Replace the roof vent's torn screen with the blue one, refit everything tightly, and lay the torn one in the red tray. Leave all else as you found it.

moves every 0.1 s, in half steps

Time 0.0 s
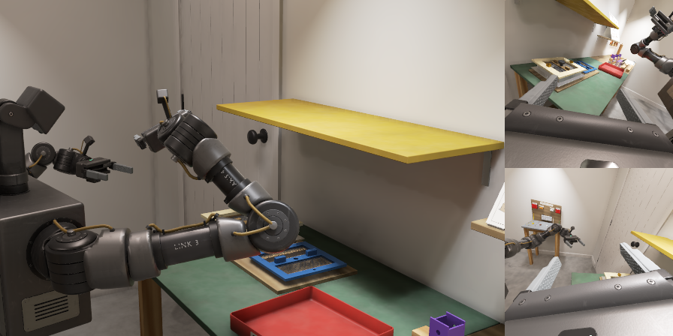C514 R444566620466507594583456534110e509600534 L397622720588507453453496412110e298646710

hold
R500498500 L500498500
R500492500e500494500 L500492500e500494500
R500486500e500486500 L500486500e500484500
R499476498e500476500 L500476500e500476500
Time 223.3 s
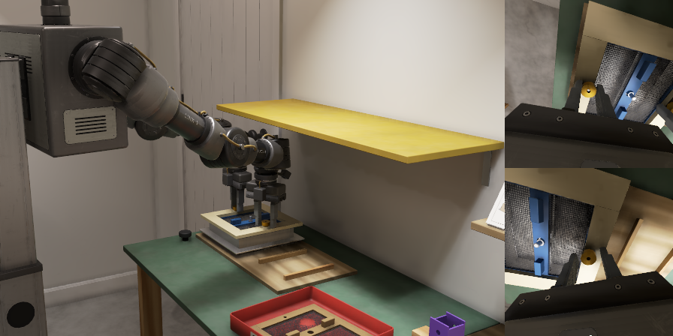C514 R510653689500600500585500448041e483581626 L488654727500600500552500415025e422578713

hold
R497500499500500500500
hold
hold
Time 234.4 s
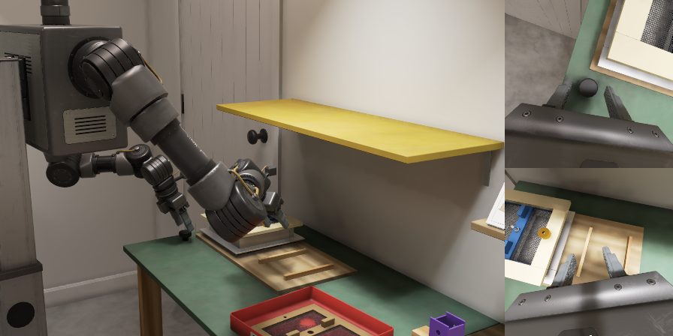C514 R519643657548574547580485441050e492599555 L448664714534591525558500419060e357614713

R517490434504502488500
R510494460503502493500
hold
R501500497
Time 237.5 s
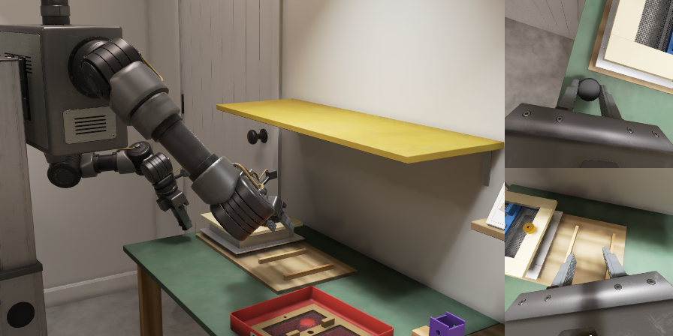C514 R521641648553570548578482440050e495594545 L448660714536591523555500416037e358614712

L511438498502510499500e554544358
L513440499503510501500e581538318
L533444493501514502500e603516323
L562446486501520502500e605490383
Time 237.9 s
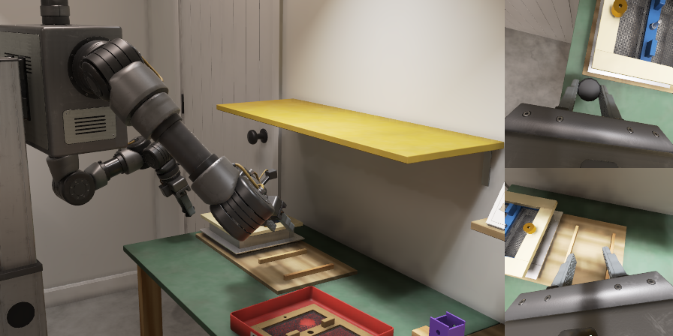C514 R521641648553570548578482440050e495594545 L453650713538590520548499412037e372621682

L595458482501522502500e582480481
L614478482501522502500e559476562
L619496481500520500500e551470605
R499500503499500498500 L616500481499520498500e557460604
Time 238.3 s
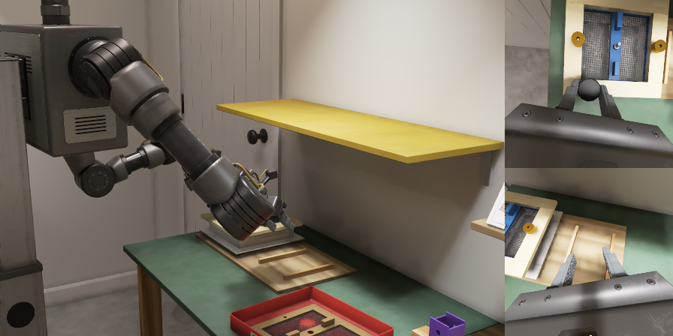C514 R521641648553570548578482440050e495594545 L471646710539591516536501407037e386616686

L607500482499518498500e561456584
L595500482499516498500
L571500485499512498500
L550500492499508498500
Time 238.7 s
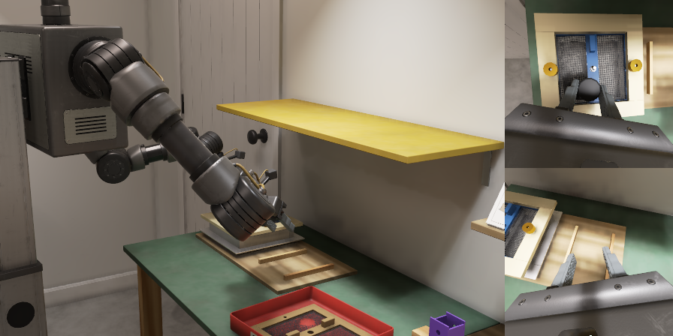C514 R521641648553570547578481440050e495594545 L490646706541591511526500403037e397608699

L526500496
L509500499500502500500
hold
hold
L502500499
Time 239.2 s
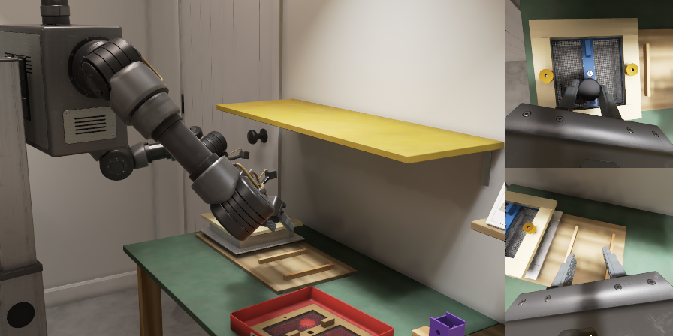C514 R521641648553570547578481440050e495594545 L492646706541591510524500403037e399606701

hold
hold
hold
L514502503
L530506507
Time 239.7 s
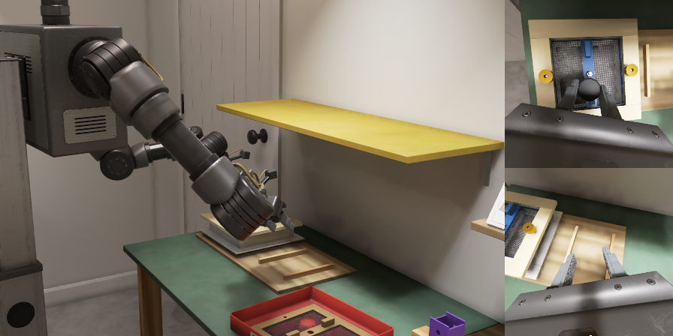C514 R521641648554570547578481440050e495594545 L493646706541591510524500403037e400605701

L541506512
L537506510
L525508505
L510510501
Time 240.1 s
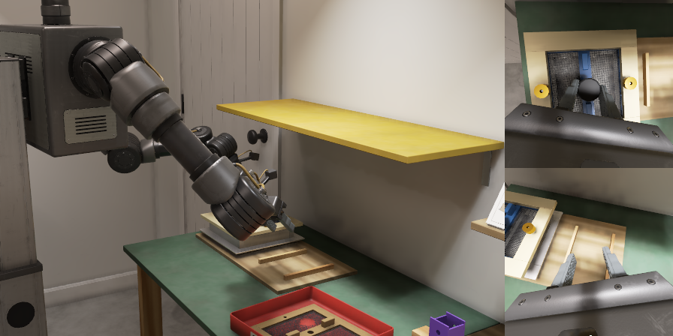C514 R521641648553570547578481440050e495594545 L500648708540591510524500403037e405600705

L503510501
L500512500
L500514500
L500512500
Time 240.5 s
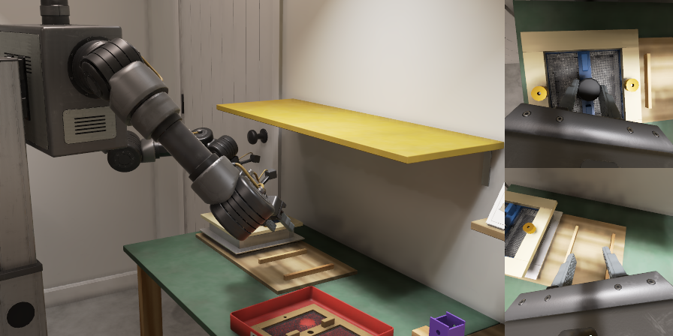C514 R521641648554570547578481440050e495594545 L500649708541591511525500403037e405600705

L500514500
hold
hold
hold
hold
